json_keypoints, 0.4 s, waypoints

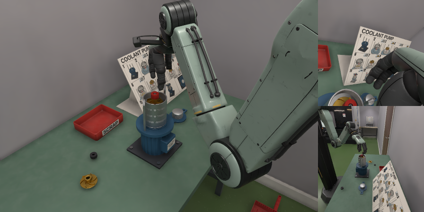R 520 -205 301, 1 -1 -100, 77 -63 1, 56, tips 19 18 149, 31 93 150, 8 94 150, -13 48 80. Camera 85 327 678, 51 -63 -58, -77 -63 1
{"arm": {"points": [518.6, -204.6, 421.3, 490.4, -181.4, 300.8, 549.1, -229.5, 301.7], "thumb": [19.2, 18.5, 148.7], "index": [30.5, 93.3, 150.1], "middle": [7.9, 93.7, 149.8], "ring": [-13.2, 48.4, 79.7]}}

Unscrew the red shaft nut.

{"arm": {"points": [516.6, -184.8, 421.7, 490.0, -157.5, 301.8, 542.9, -211.8, 301.7], "thumb": [19.1, 18.6, 148.7], "ring": [-13.0, 49.2, 79.0]}}
